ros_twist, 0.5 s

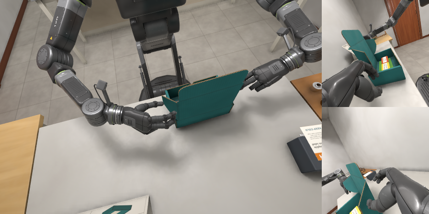R 516 -50 1001, -29 87 -39, 88 41 26, 55, tips 15 12 124, 23 81 125, 6 82 125, -10 40 66, -21 39 60. L 435 278 905, -14 -39 -91, -30 89 -34, 30, tips 15 -24 125, 24 -69 126, 6 -69 125, -10 -40 66, -22 -39 59. Base. Camera 763 -57 1467, -49 -1 -87, 20 97 -12

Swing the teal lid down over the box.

right_twist: {linear: {x: -0.034, y: 0.059, z: 0.000}, angular: {x: 0.00, y: 0.03, z: 0.02}}
right_gripper: {position: 0.055}
right_thumb: {thumb_x: 0.000, thumb_y: 0.000, thumb_z: 0.000}
right_index: {index_x: 0.000, index_y: 0.000, index_z: 0.000}
right_middle: {middle_x: 0.000, middle_y: 0.000, middle_z: 0.000}
right_ring: {ring_x: 0.000, ring_y: 0.000, ring_z: 0.000}
right_little: {little_x: 0.000, little_y: 0.000, little_z: 0.000}
left_twist: {linear: {x: -0.022, y: -0.067, z: -0.008}, angular: {x: -0.01, y: 0.13, z: 0.02}}
left_gripper: {position: 0.030}
left_thumb: {thumb_x: 0.000, thumb_y: 0.000, thumb_z: 0.000}
left_index: {index_x: 0.000, index_y: 0.000, index_z: 0.000}
left_middle: {middle_x: 0.000, middle_y: 0.000, middle_z: 0.000}
left_ring: {ring_x: 0.000, ring_y: 0.000, ring_z: 0.000}
left_little: {little_x: 0.000, little_y: 0.000, little_z: 0.000}
cmd_vel: {linear: {x: 0.000, y: 0.000}, angular: {z: 0.000}}
